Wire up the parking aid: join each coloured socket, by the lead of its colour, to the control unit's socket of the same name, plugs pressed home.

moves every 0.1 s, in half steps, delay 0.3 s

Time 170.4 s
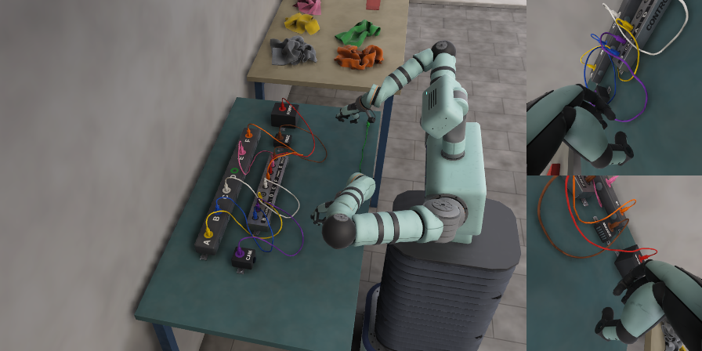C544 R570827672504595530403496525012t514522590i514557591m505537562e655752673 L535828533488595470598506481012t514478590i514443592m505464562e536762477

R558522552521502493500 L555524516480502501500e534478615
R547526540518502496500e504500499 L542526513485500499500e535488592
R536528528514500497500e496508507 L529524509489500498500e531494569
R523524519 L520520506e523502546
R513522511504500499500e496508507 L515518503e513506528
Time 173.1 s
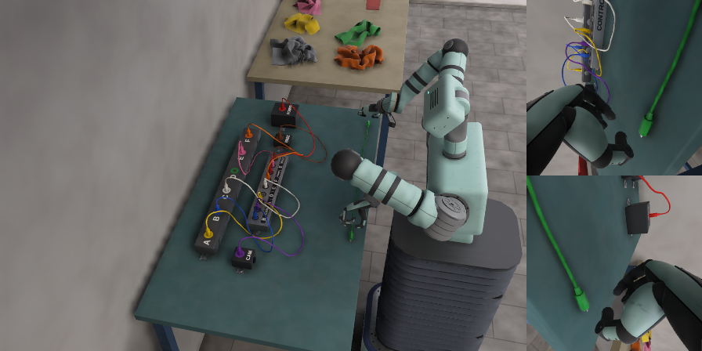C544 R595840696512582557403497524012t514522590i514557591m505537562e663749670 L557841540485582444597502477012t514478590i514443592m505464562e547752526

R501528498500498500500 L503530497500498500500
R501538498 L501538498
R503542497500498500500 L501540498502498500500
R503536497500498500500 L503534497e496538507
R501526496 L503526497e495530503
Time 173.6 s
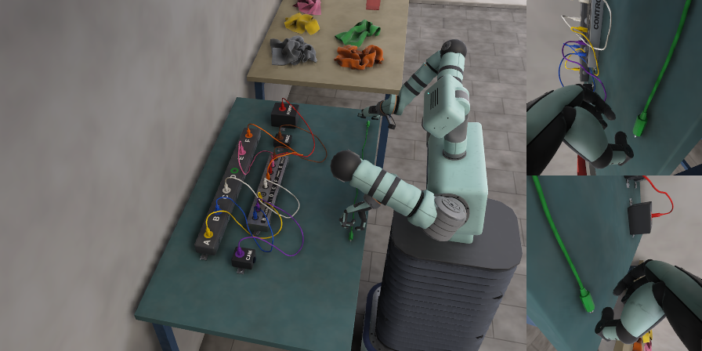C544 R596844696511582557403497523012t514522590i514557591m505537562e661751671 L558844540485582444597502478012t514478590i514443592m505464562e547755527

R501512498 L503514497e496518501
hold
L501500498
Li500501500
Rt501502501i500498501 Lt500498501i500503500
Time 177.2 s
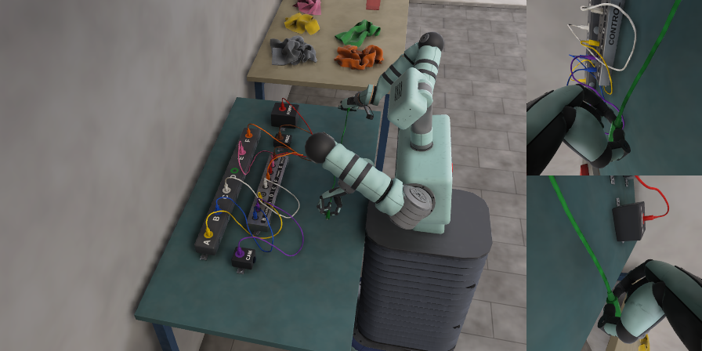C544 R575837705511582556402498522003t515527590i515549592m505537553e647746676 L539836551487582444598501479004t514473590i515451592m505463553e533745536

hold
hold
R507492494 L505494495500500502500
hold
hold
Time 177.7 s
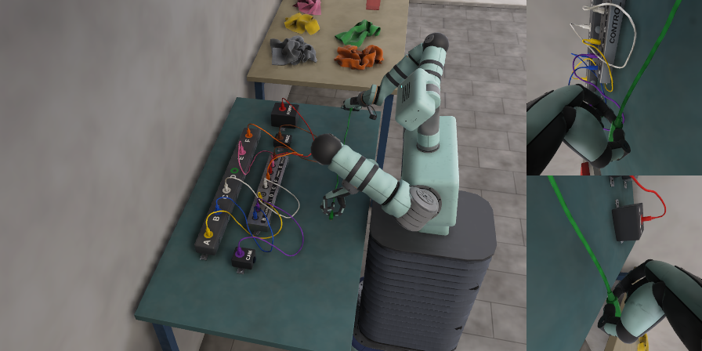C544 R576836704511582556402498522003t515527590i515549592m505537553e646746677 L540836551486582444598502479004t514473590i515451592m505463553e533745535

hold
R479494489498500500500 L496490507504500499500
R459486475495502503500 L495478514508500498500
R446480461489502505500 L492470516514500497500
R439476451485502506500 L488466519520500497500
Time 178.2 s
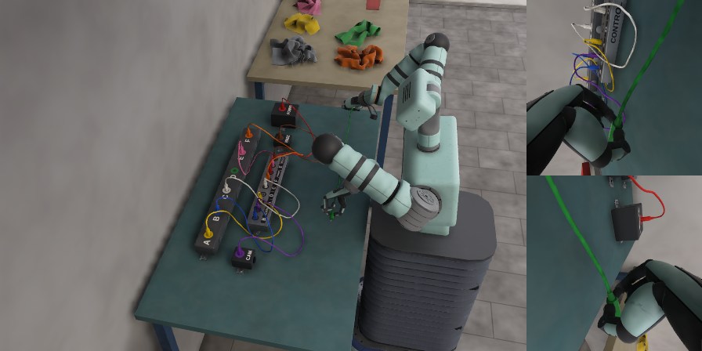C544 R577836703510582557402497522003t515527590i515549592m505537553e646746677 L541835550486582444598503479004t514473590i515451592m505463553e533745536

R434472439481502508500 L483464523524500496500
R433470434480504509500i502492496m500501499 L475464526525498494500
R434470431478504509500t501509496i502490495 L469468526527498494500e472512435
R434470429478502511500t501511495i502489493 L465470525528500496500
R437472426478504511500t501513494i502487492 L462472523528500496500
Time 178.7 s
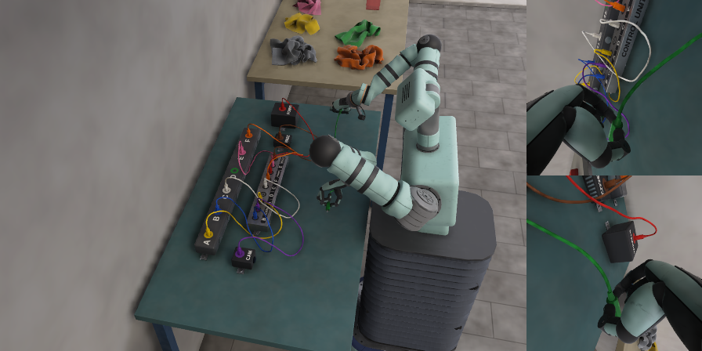C544 R562831692507588547403495524003t515527590i515549592m505537553e641751681 L538828557488590457598503480004t514473590i515451592m505463553e531740526

R443472425476504510500t501514493i502486491 L464474523528500496500
R447472422476504510500t502515492i502485490 L464476523526500496500
R451472421476504512500 L462476523526498496500
R452474419474504512500 L460476522527498494500
R456472416474504512500 L462476521527500494500t503484491
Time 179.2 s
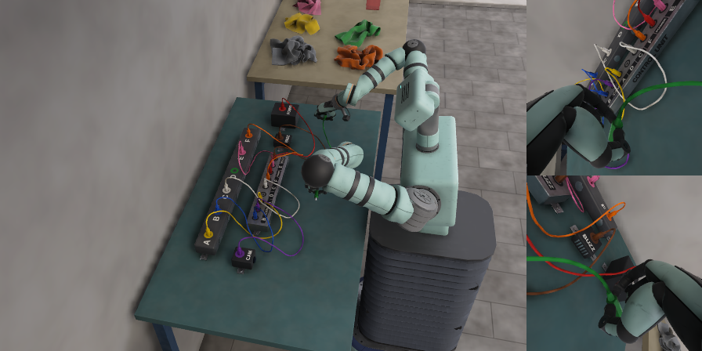C544 R544825672501597526405493529003t514528590i516548592m505538552e628758686 L528821565494598481598502481004t514473590i515451592m505463553e525744509

R459472413474504510500e438514500 L462476521528500496500
R463474412474504510500 L460478522528500496500
R467474411474504512500 L459480520526500496500
R467472411472504513500 L458482520526498496500
R463474414472504513500 L458484520528498496500
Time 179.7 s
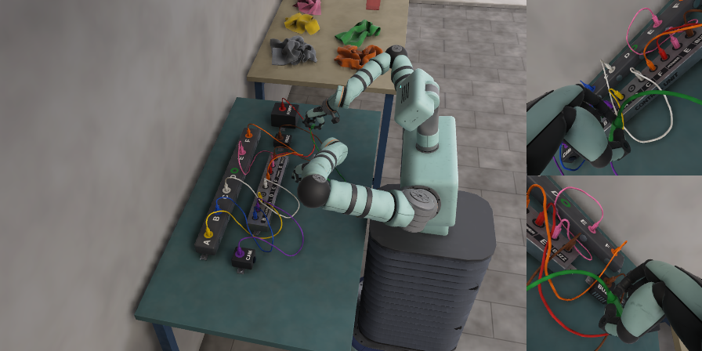C544 R530818649492600502407491535003t514528590i515548591m505538552e612764688 L517815573500600506598501483004t515473590i515451592m505463553e521750496

R454476420472504513500 L457486518528500496500
R436482437472504511500 L455490517528500496500
R418488458474504510500 L452494515528498496500
R409492478476504512500 L452496515528498496500
R406496491476504512500 L454498515528500496500
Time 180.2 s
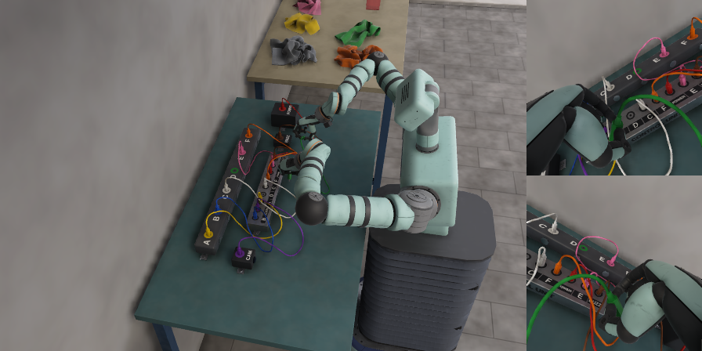C544 R519812625480595478410491542003t514528590i515548591m505538552e594769685 L505811580505595530599500484004t515473590i515451592m505463553e520759489

R403498500476504512500 L454502515528500496500
R404498502476504512500 L454508513528498496500
R404500502476506512500e458532471 L458518512528498496500
R402500503477506514500 L463528511528500496500
R402500501477506514500 L473538506528500496500
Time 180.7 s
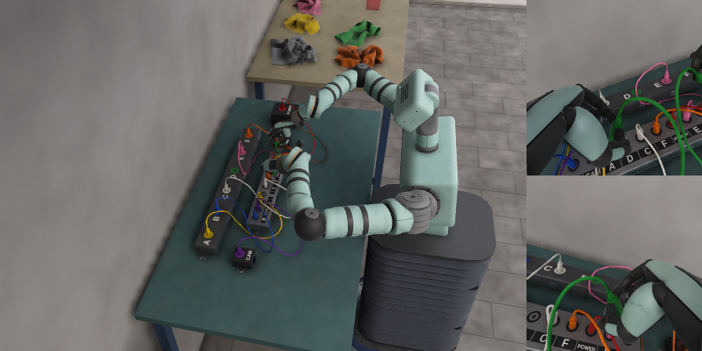C544 R493810618471585457412494547003t514528590i515548591m505538552e580778678 L491811585509584553599499484004t515473590i515451592m505463553e519770484

R404504502476506512500 L480546503526498496500
R410520503476504512500 L490546500524498496500
R420538502477504514500 L498542499522500497500
R446558505478506513500 L501536498518500496500
R475570506482506510500 L504530499512498497500
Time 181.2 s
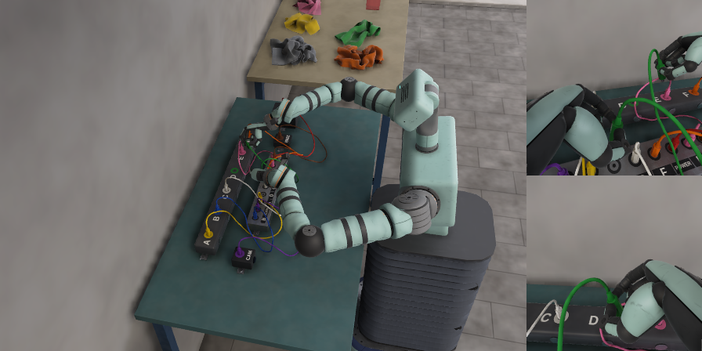C544 R465810617462570440415498552003t514528590i515548591m505538552e567787668 L481819589512568572599498485004t515473590i515451592m505463553e519785482

R493566504489504507500 L504530501
R501554504495502503500t503513494i503486491e498530484 L504530501502500501500
R503540503499502502500t502510496i502489494e499518488 L504526499
R504528501t501507497i501492496 L502520500
R504514499i500492496 L502510500t502482490i504516489
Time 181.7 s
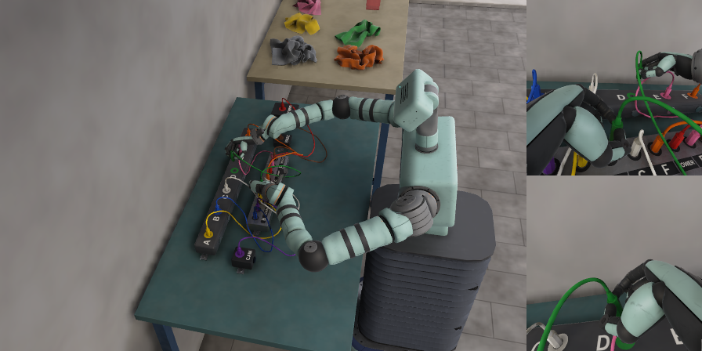C544 R452825617454554430416500555003t514528590i515548591m505538552e562800659 L481830589513558581599498485004t515473590i515451592m505463553e522799480

hold
hold
hold
hold
hold
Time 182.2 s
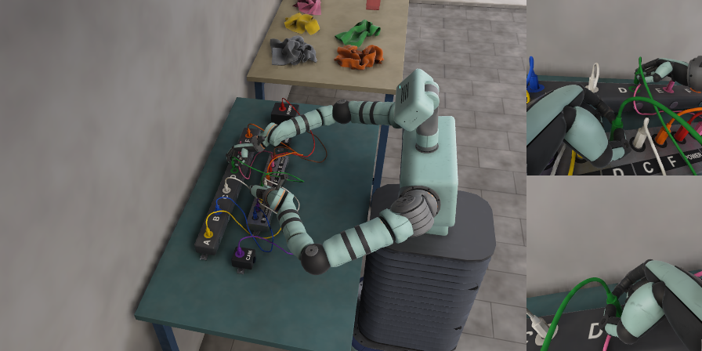C544 R452833618453554430417500555003t514527590i515548592m505538552e563803657 L481835589513557581599498485004t515473591i515451592m505463553e523802480

R504496501
hold
hold
hold
R506500499493500504500 L504500501499500504500
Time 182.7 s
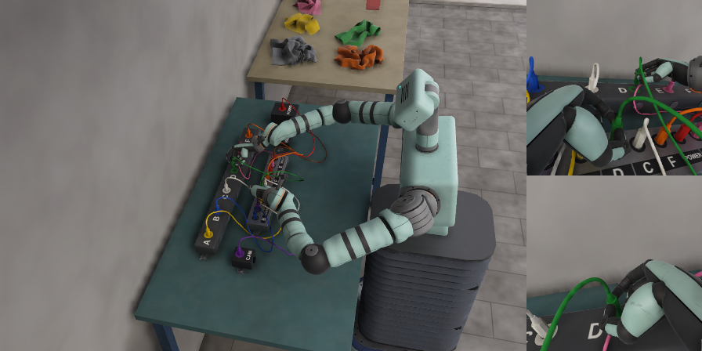C544 R452833618453554430417500555003t514527590i515548592m505538552e563803657 L481835589513557581599498485003t515473591i515451592m505463553e523802480

R506504499487500505500 L504504501500500508500
R506506499489500505500 L504506501500500508500
R506506499491500504500 L504508501499500506500
R506508499 L504510501
R503508497 L502510500
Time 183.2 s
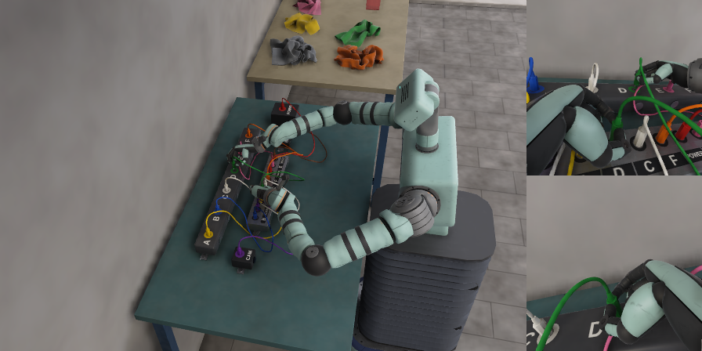C544 R452833618452548427417501555003t514527590i515548592m505538552e563805658 L481836589511558581599502485003t515473591i515451592m505463553e524804481

R501506498 L502508500506500499500
R504506499t502508497i502491495 L501508498510500498500
R504506499t501510496i502489494 L501508498
R502506500t502512495i503488493 L502506500502500500500
Rt502513494i503486492 L500504502
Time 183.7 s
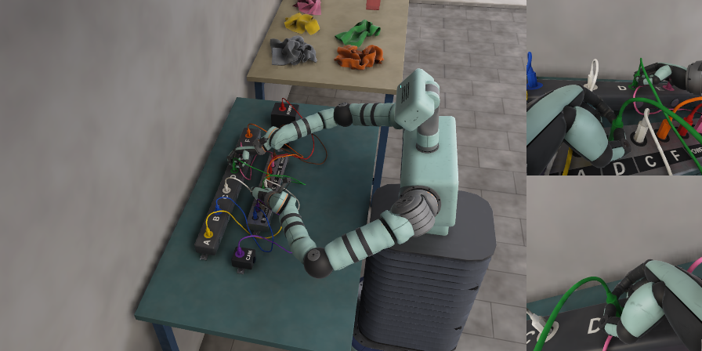C544 R452835618451545425417502555003t514527590i515548592m505538552e564806657 L481838589510556582599504485003t515473591i515451592m505463553e525808481

Rt502515493i503485490
Rt502516492i504484489
R504504499
hold
hold
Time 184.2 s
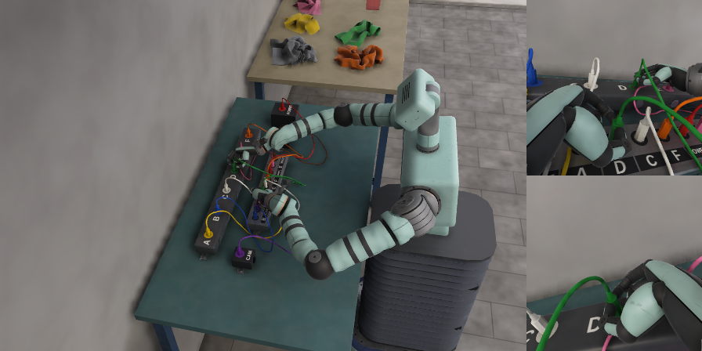C544 R452836618451545425417502555003t515528590i516548592m505538552e564807657 L481839589510555583599504485003t516473590i515451592m505463553e526810481

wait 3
Li504517489m500501506
Lm500500507
Lm500499508
Lm500501506
Lm500503503
Lm500503502
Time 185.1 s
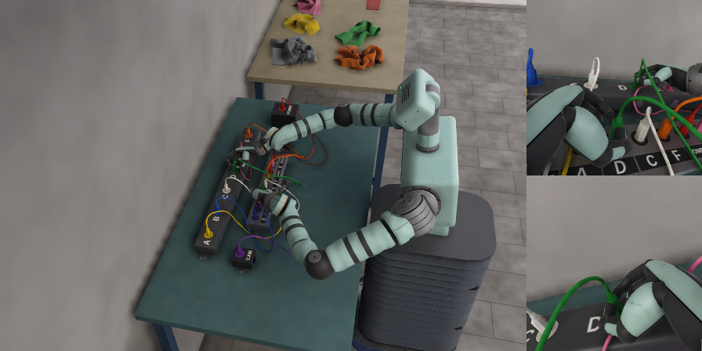C544 R452836618451545425417502555003t515528590i515548592m505538552e564807657 L481839589510555583599504485003t516473590i515451592m505464557e526810481

Lm500503502
hold
hold
R502506500t501517492i504482488 L502504500m500502504
R502508500t501517491 L502506500
R502512500 L500510502
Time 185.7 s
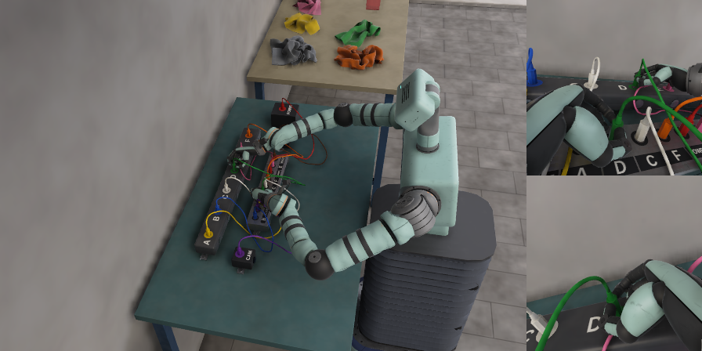C544 R452836618451545425417502555003t515528590i515548592m505538552e564807657 L481839589510555583599504485001t516473590i515451592m505468565e526810481

R501518498 L500516502
R501522498 L500520502
R500524500 L500520500
R500524502t502517491 L500518500
hold
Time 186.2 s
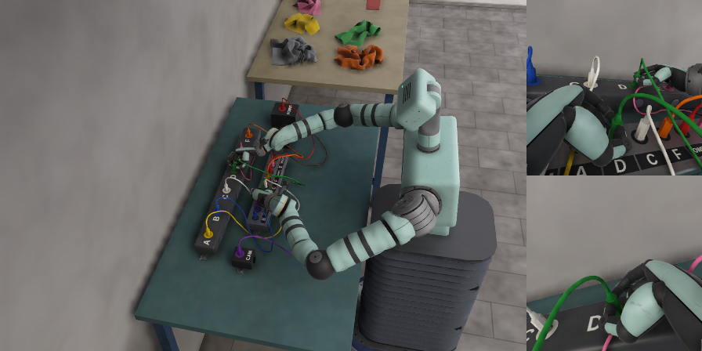C544 R452837617451545425417501555002t515528589i516548592m505538552e563807656 L481840589510554583599504485000t517472590i515451592m506469569e526810481

hold
hold
R504506499t501513494i502486492 L502502500t496499500i501506496m500495493
R504498499500500500500t501504499i501495498 L504496499t495509502i499490499
R503496497t500499500i499500500 L502496501t493516501i498483498
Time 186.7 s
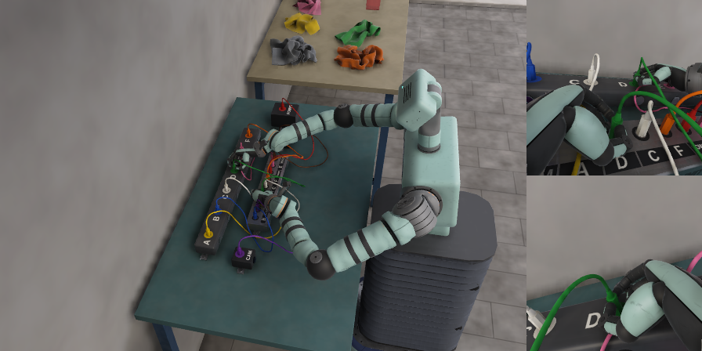C544 R452838617451545425417501555002t515528589i516548592m505538552e563807655 L481841589510555583599504485000t518471589i515451592m506469569e526811482

R505492497t500499500i500501500 L504492501t495516501i498482498m500498500
R506480499t500498500i500501500 L503474495t499506499i499493500e492480494
R509462504t500497500i500502499 L501456487t502500499i500501501m500498501e489464486
R516444515t499494500i499507499m500500502 L500438473t502497499m500499500e490452474
R524436525t499489501i498512499m500499505 L501428459t501498500e493440461
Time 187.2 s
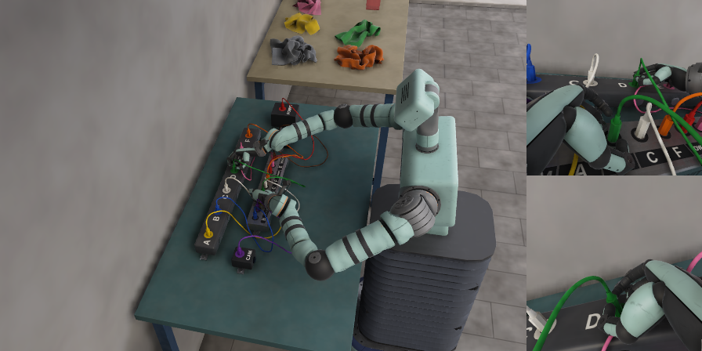C544 R452837618451545425417501555005t515527589i516550593m505538552e564808656 L481840589510555583599504485025t511487591i513434590m506464562e526811481

R531434536t499492502 L497424445
R535436545t499496501m500500505 L495422435
R543442552m500500505 L497432427
R552448554m500500504e545456551 L503444417
R563458549m500500503e555460551 L509458409
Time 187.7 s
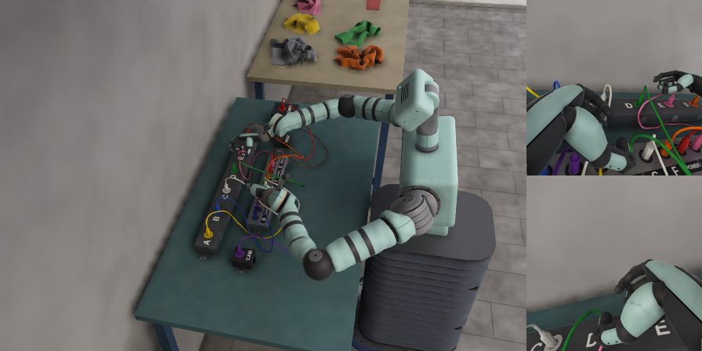C544 R457822625451545425417501555021t514516591i514562591m505537557e568802665 L480822579510555583599504486022t513484590i514437591m506463563e525797471

R572468545 L516468404
R580478541 L520478401500502500500
R579482537 L521484405
R569488531 L518490418
R557490525e530488513 L515492433e539440474
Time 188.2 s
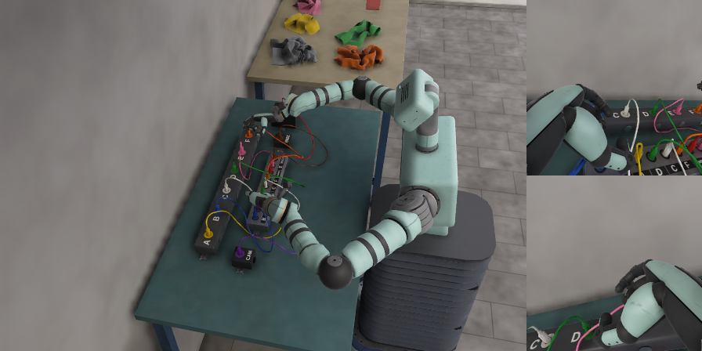C544 R473811639451545425417501556021t513516591i514563591m505537562e583791679 L482810555510555583599504485021t513484590i514437591m506463563e534779452

R551492523e545472516 L515494441
R548492521e523476511 L511494444e536472479
R543490519e537470510 L510492448e540518468
R543490517 L513492450e538530468
R541490515 L513492450
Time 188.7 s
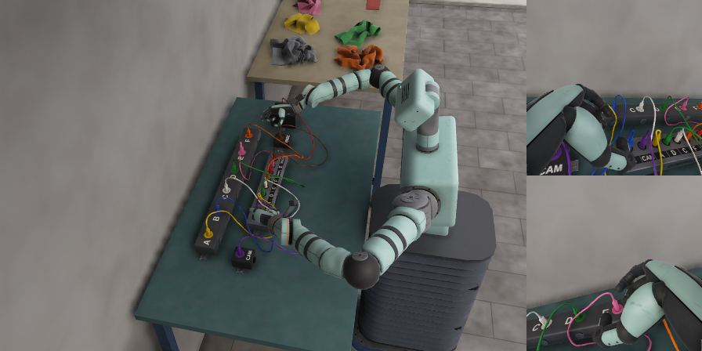C544 R490808647451545425417501556021t513516591i514563591m505537562e600784687 L485807534510554583599504485021t513484590i514437591m506463563e547763441

R548490520 L515490441500500500500
R557490526 L516488428
R555488524 L517488432
R543490517 L514490447
R532494513 L509492459
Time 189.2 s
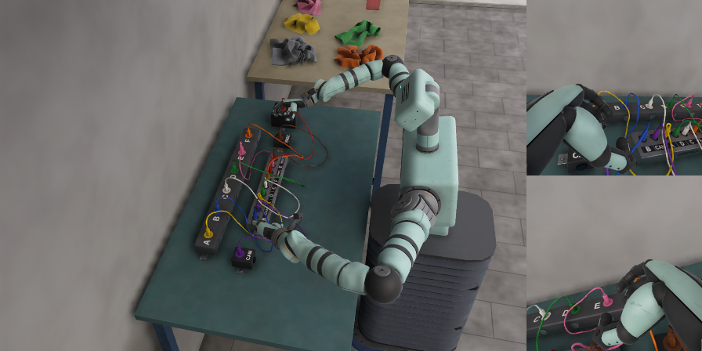C544 R502806653451545425417501555021t513516591i514563591m505537562e612775689 L488805518510555583599504485021t513484590i514437591m506463563e560766432

R526496512 L508494463
R523494511 L509496467
R517494504 L508496480
R508496500
L503496497
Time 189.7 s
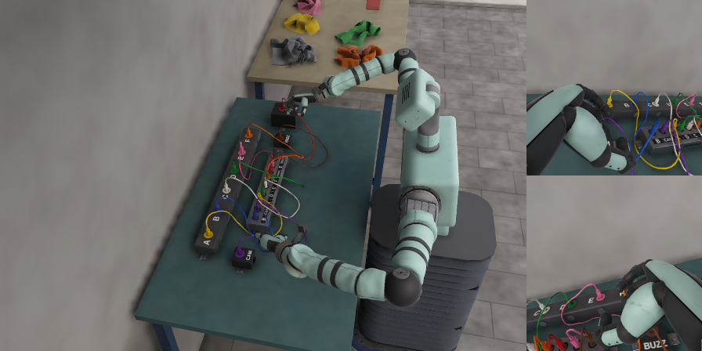C544 R512804658451545425417501555021t513516591i514563591m505537562e623768689 L491804505510555583599504485021t513484590i514437591m506463563e570764429

hold
hold
hold
hold
hold
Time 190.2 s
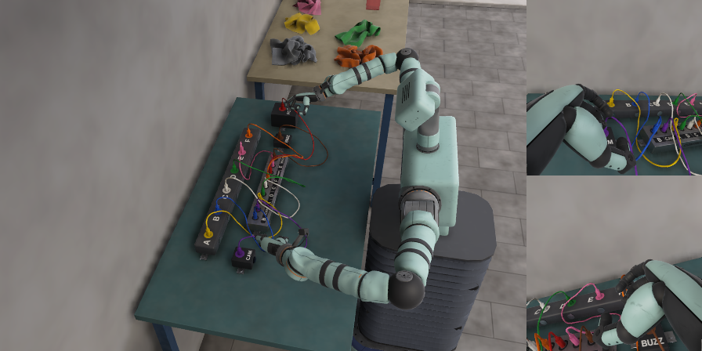C544 R513804659451545425417501555021t513516591i514563591m505537562e625768689 L491803504510555583599504485021t513484590i514437591m506463563e572766428

L506498499
hold
hold
L504496499
hold
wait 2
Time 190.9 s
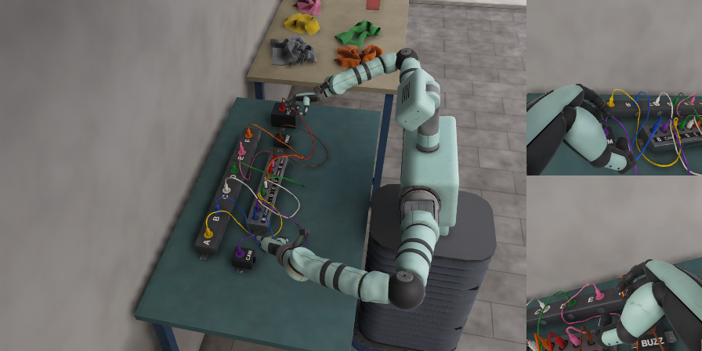C544 R513804659451545425417501555021t513516591i514563591m505537562e625768689 L491804504510555583599504485021t513484590i514437591m506463563e572766428

hold
hold
hold
hold
hold
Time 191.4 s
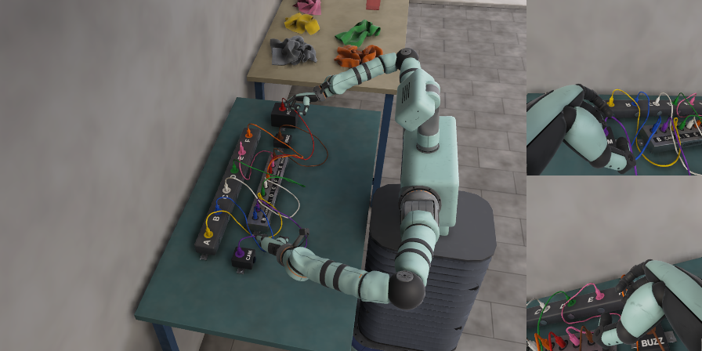C544 R513804659451545425417501555021t513516591i514563591m505537562e625768689 L491804504510555583599504485021t513484590i514437591m506463563e572766428

hold
hold
hold
hold
hold
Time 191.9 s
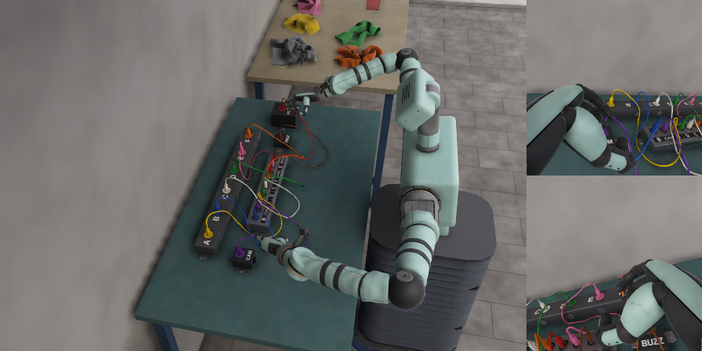C544 R513804659451545425417501555021t513516591i514563591m505537562e625768689 L491804504510555583599504485021t513484590i514437591m506463563e572766428

done
